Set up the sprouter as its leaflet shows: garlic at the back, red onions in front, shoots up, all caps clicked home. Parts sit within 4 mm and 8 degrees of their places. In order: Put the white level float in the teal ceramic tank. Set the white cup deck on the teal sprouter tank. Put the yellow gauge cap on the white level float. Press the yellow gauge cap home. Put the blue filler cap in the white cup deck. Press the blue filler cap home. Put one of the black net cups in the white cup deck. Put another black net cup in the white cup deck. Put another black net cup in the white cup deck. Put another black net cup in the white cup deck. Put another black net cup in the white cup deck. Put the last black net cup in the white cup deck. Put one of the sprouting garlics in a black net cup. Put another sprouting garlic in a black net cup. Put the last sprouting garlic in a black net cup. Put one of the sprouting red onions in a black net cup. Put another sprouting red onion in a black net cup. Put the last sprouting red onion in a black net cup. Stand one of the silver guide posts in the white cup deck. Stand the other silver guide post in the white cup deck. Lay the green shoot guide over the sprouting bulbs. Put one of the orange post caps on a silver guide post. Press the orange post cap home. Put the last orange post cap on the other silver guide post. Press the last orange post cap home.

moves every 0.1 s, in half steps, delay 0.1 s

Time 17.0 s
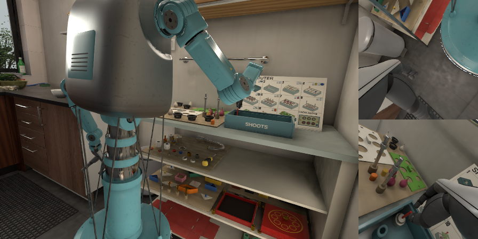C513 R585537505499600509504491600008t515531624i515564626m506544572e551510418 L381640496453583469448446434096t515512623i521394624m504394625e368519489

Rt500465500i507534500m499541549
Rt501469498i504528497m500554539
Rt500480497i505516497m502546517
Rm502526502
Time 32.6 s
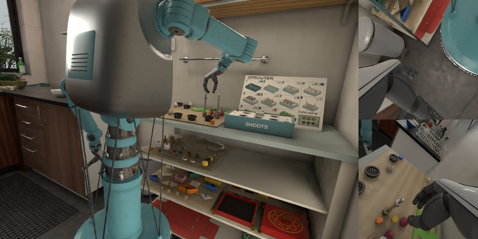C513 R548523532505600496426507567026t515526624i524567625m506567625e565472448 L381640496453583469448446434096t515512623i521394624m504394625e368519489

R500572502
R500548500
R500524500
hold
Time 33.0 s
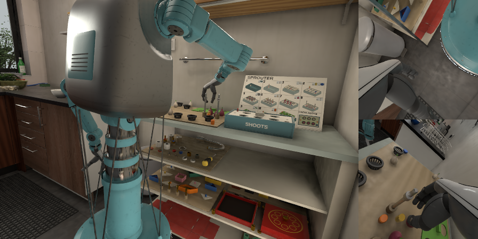C513 R548536532505600496426507567026t515526624i524567625m506567625e561479450 L381640496453583469448446434096t515512623i521394624m504394625e368519489

hold
hold
R502518500
R504538499500500498500
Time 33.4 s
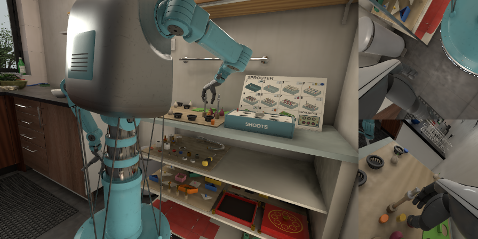C513 R548537532505600496426507567026t515526624i524567625m506567625e561480450 L381640496453583469448446434096t515512623i521394624m504394625e368519489

R506556499e487516507
R505560497t500502500i500499500m500498500
R503552497t500504500i500497500m500496500
R502538498m500496500
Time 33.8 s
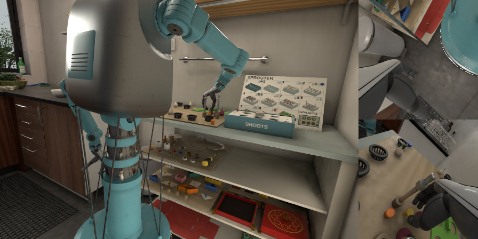C513 R549548532506600495426507567024t515527624i524566625m506566625e558483452 L381640496453583469448446434096t515512623i521394624m504394625e368519489

R502520500t500503500i500497500m500495500
Rt500503500i500497500m500495500
Ri500497500m500495500
Rt499503500i500497500m500495500
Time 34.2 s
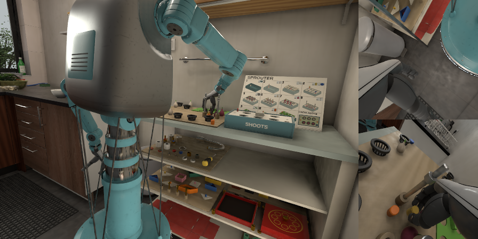C513 R549552532506600495426507567016t516531624i524562625m506561625e557486452 L381640496453583469448446434096t515512623i521394624m504394625e368519489

Rt499498500i500496500m500501500
Ri500498500
Rt500505499i499500500m500497499
R500490500t501508499i499500500m500495499
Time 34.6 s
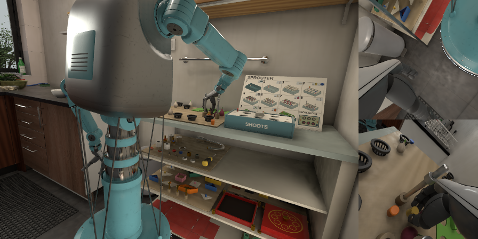C513 R549552532506600495426507567016t515529624i524560625m506560625e557486452 L381640496453583469448446434096t515512623i521394624m504394625e368519489

R498470500t501506499m500496499
R498446502i500497499
R500426502t500505498m500496498
R500416500t500506498
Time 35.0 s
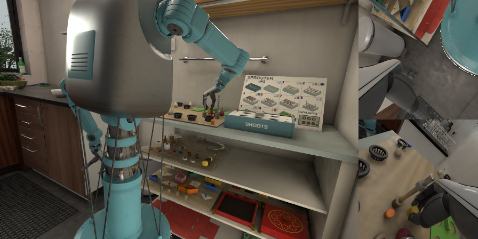C513 R549544532506600496426507567014t516531624i524561625m507559626e559483451 L381640496453583469448446434096t515512623i521394624m504394625e368519489

R502412500t500507498i499496499m499495498e521456495
R505414497e521454495
R512414491498504500500
R523420483498510500500
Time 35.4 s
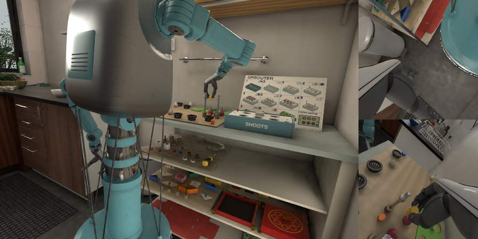C513 R550526531506600496426508567013t515531624i523560625m506558625e563475449 L381641496453583469448446434096t515512623i521394624m504394625e368519489

R541428472500516502500
R558450458500524502500
R574470447500532500500
R583492439500534500500
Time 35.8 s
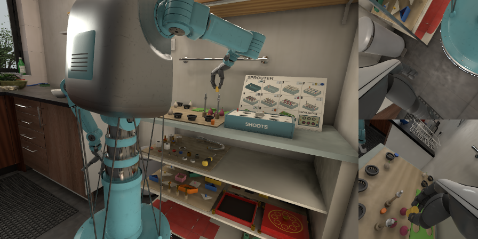C513 R559513524505600495436507577013t515531624i523560625m506558625e569469442 L381640496453583469448446434096t515512623i521394624m504394625e368519489

R586506436500536500500e524492423
R585522438498534500500t499507499i500497499m500497499
R580538443498532500500
R563556453500526500500
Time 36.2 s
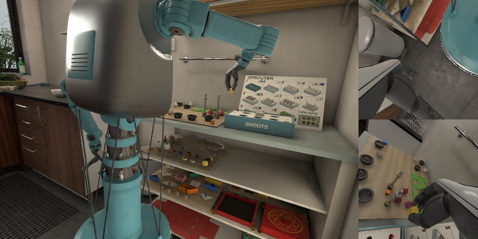C513 R577515511503600493458508590013t515531624i524560625m506558625e574467426 L381640496453583469448446434096t515512623i521394624m504394625e368519489

R542570468500518500500
R523568483500510498500
R509556494
R502534498
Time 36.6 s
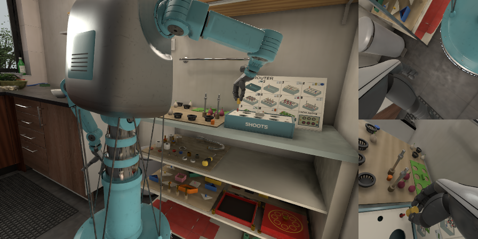C513 R585529505503600493469508595013t515531625i524560625m506558625e574472419 L381640496453583469448446434096t515512623i521394624m504394625e368519489

hold
R500502500
R500500500
hold
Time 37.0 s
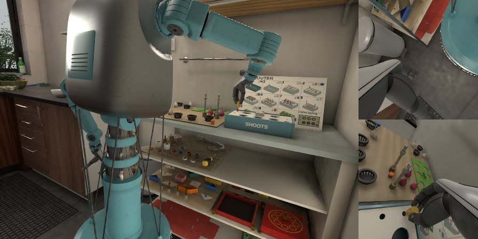C513 R585532505503600493469508595013t515531625i524560625m506558625e573474419 L381640496453583469448446434096t515512623i521394624m504394625e368519489

hold
R500502500500500502500
R498504500503500503500
R498508500
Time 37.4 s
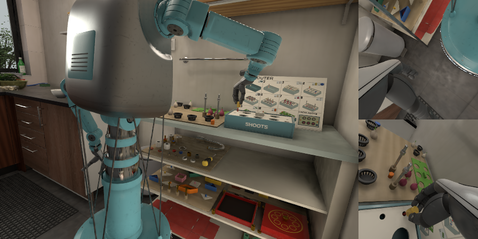C513 R585532505502600493469507595013t515531625i524560625m506558625e573474419 L381640496453583469448446434096t515512623i521394624m504394625e368519489

R500510500
R500512500
R498512500
R500512500
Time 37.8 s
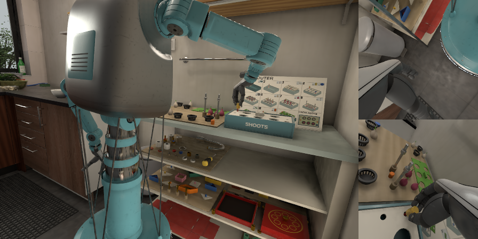C513 R585534505502600494469506595013t515531625i524560625m506558625e573475419 L381640496453583469448446434096t515512623i521394624m504394625e368519489

R500512500
R500510500
R498510500
R500512500
